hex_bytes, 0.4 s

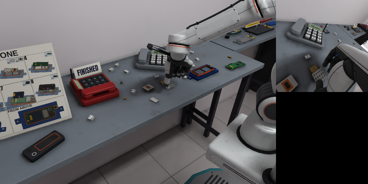R 163 588 954, -12 99 6, 40 0 92, 29, tips 24 31 156, 23 101 157, 9 62 105, -14 57 93, -30 56 84. Base. Camera 616, 1 56 83, 100 -2 0

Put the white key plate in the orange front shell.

7D07E480778784CB65CA7800800800800800800800800800800800800800800800800800800
